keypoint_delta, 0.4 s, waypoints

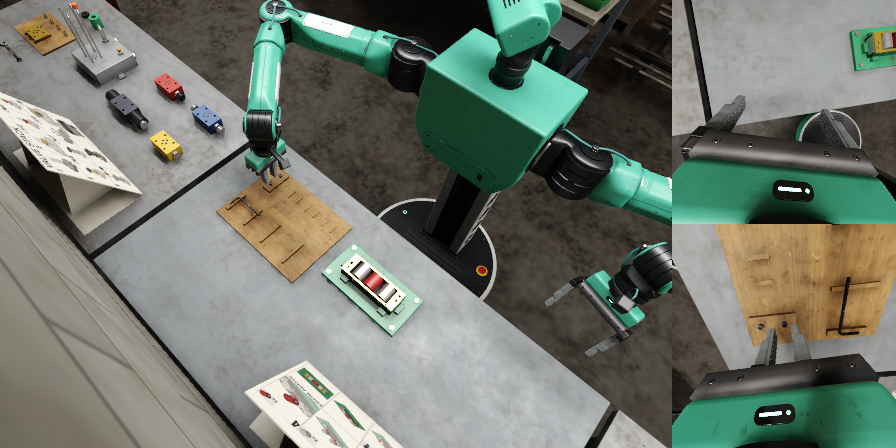R -168 1031 760, 0 100 -1, -64 -1 -77, 22. L 517 888 278, -45 86 -25, -48 1 88, 110. Base. Camera 1084, 2 86 50, 100 -2 0

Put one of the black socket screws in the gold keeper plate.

R500525498 L500500500 B500500500
